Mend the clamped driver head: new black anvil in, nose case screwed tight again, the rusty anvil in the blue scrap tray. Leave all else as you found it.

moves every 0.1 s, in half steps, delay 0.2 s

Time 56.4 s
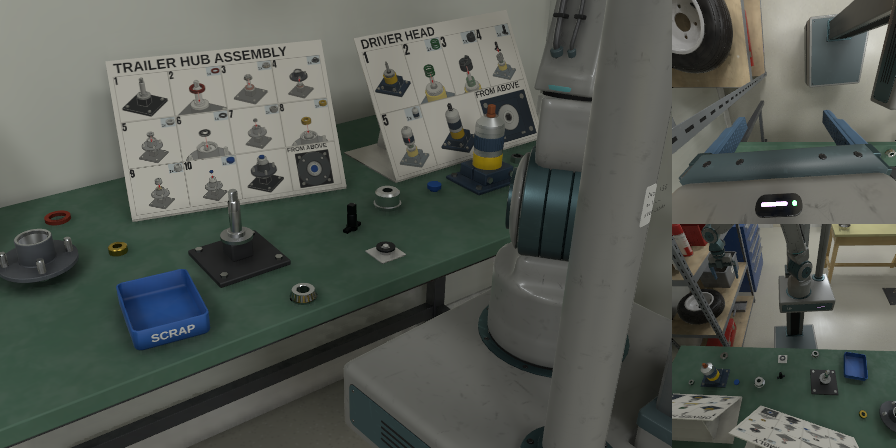C529 R640595492500600499421500439110e575498446

hold
R492502514503512499500
R481504535509530499500
R467506557513552499500
R457508575520568500500
R450508585523576503500
R449508587524578506500
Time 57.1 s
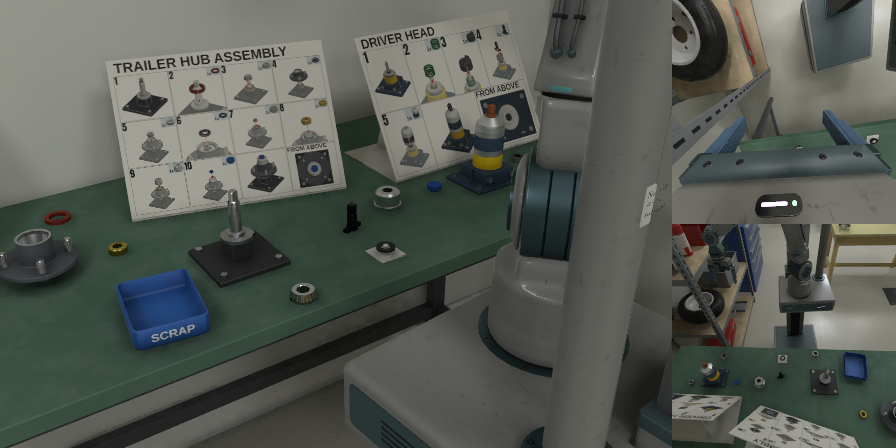C529 R634597503503600508405505469110e573498447

R451508588525578508500
R451508588526578511500
R449508587526578516500
R449508587527576518500
R449508589528576521500
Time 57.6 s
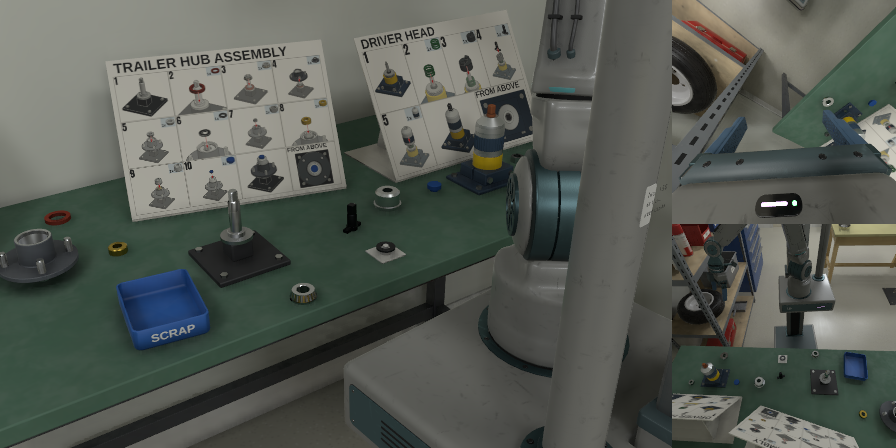C529 R621599526507596526408497538110e568499451

R451506590529574523500
R451506588530572526500
R451506588529572528500
R449506587530570530500
R449506587531568533500
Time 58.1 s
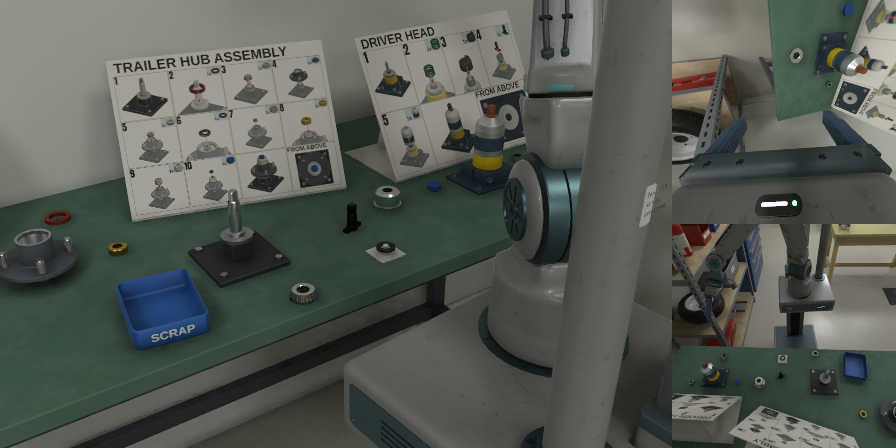C529 R607601552512588546460462584110e561502460

R452506582522566535500
R454508572507564540500
R454508567493560541500
R456508562485560539500
R457508560480560537500
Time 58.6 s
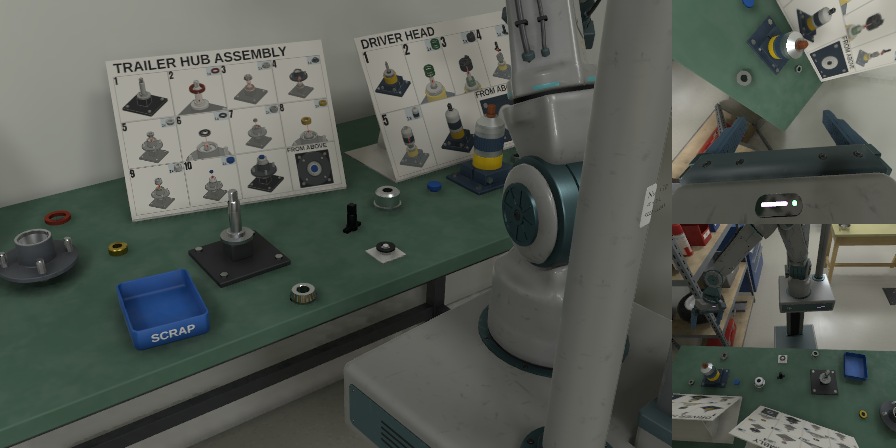C529 R596603569512587547520451585110e549510474

R457510560476562535500
R458512558475564533500
R459514559475564528500
R460522557475566524500
R461532555474568519500
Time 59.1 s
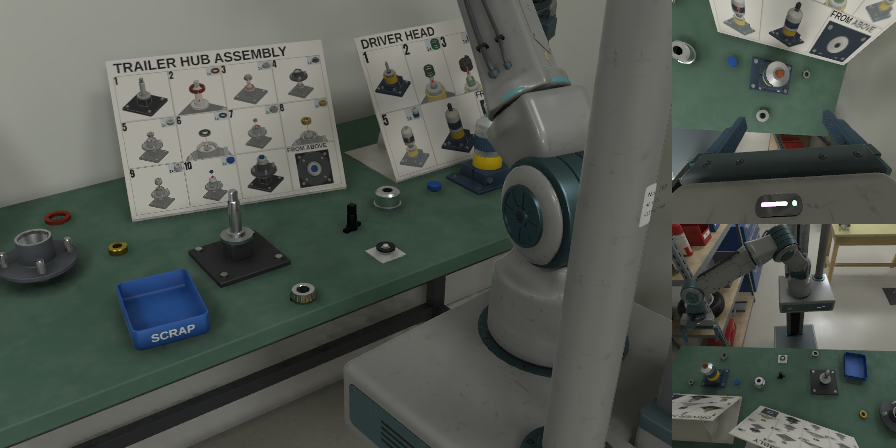C529 R584606586504598521578484560110e541531495

R465542546476566516500
R471550538480562511500
R481544524485548504500
R489534515490532502500
R496516505495518502500
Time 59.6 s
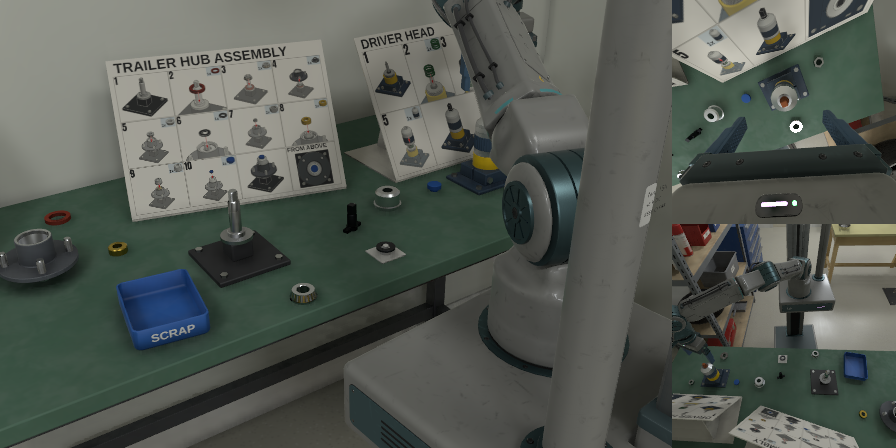C529 R576616596501600502599499517110e550555510

R500506500
hold
hold
hold
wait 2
R501518503500506500485
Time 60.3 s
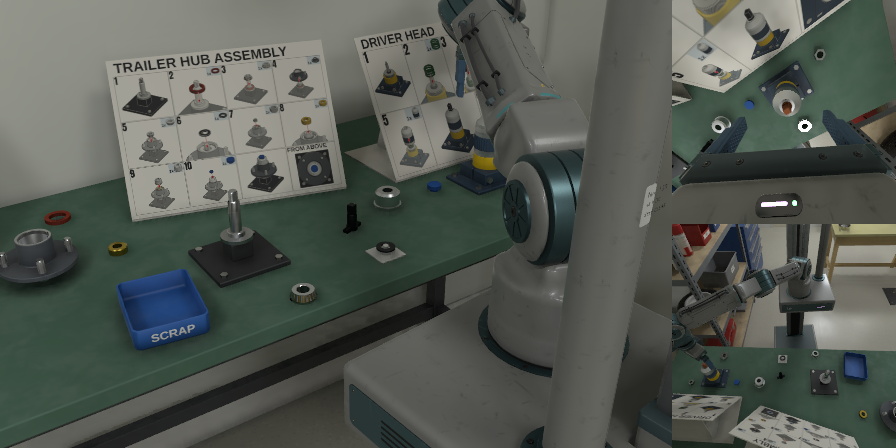C529 R576618597500600500600500509110e552559512

R503540503501512498500
R505562504501518498500
R504570502500522500481
R504572500500524500500
R504564502500522500500e489534506
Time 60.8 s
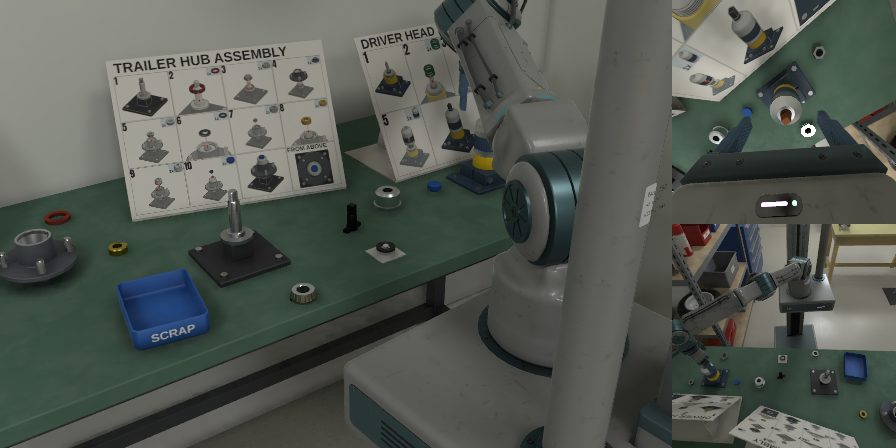C529 R577629597500600500600500497076e550563513

R500552500500520500500
R499540502501518498500
R500526500501512498500
R500516500500506500500
hold
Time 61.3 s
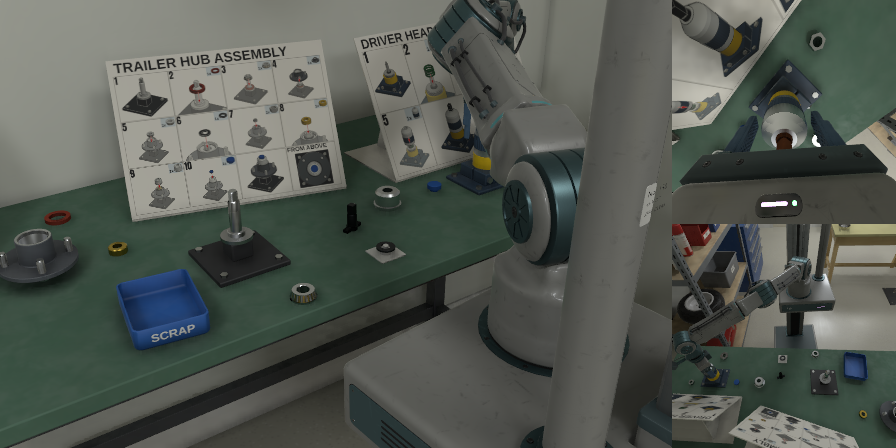C529 R577642597501600500598499480076e549570515

hold
hold
R500500500500500500460
R500500500500500500460
R500500500500500500460
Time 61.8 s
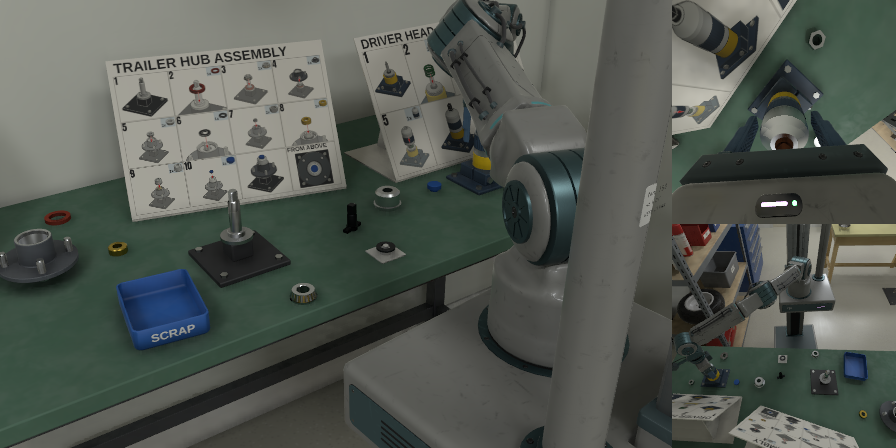C529 R577643597501600500598499479058e549570515

R500500500500500500490
R500500500500500500490
R500500500500500500490
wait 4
R500500500500478500500
R500498500500452500500
R500498500500420500500
R500498500501398498500
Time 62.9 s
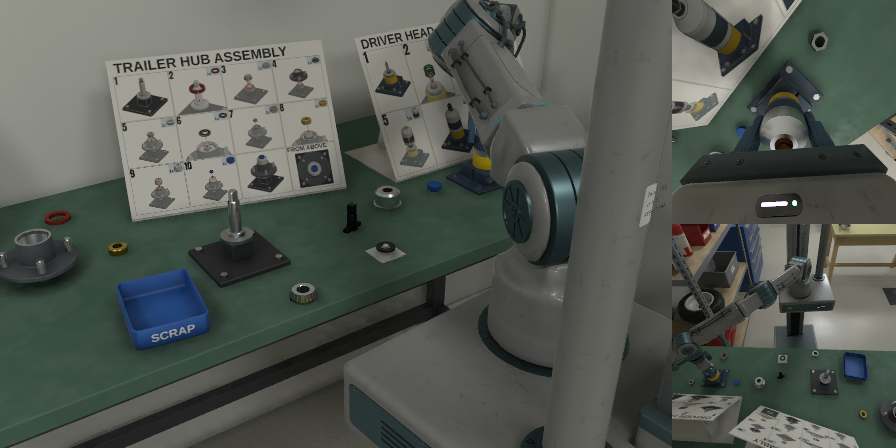C529 R577643597501600500600499494057e549570515

R500498500501388498500
R500498500501388498500
R500498500501388498500
R500498500501388498500e501494498
R500498500503388499500
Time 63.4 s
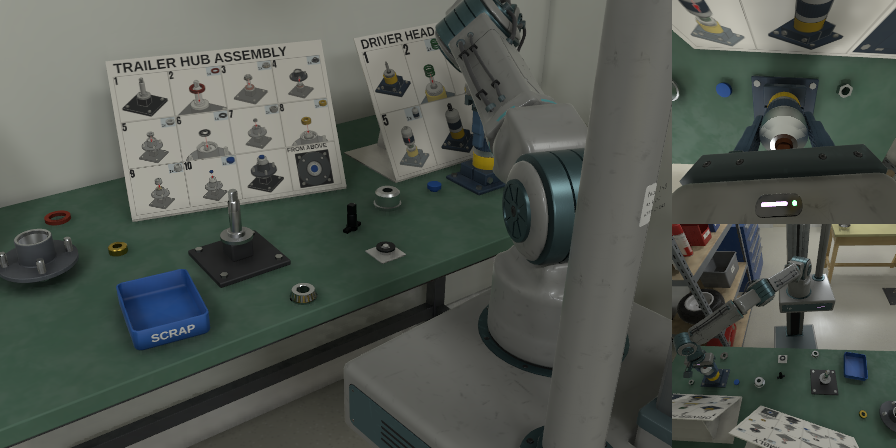C529 R577643597501600499562500578057e552568515

R500498500503388499500
R500498500503386499500
R500498500503386499500
R500498500502388501500
R500498500502388501500
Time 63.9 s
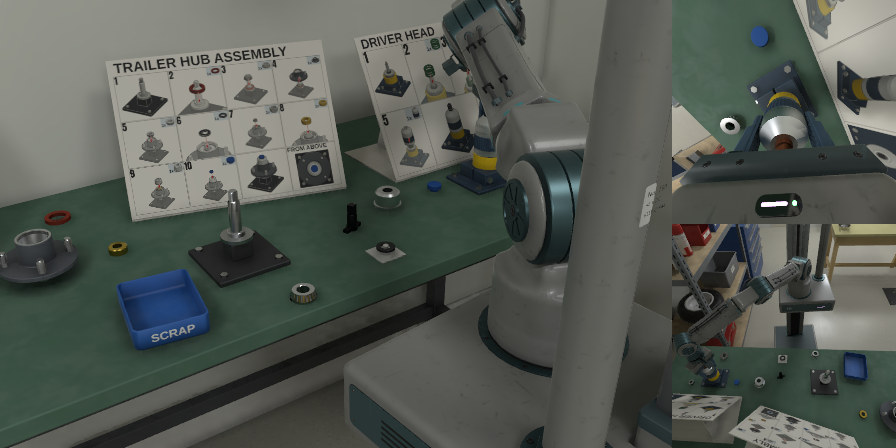C529 R577643597501600499466501594057e554566514

R500498500502388501500
R500498500502388501500
R500498500502388501500
R500498500502388501500e505492498
R498498499502388501500
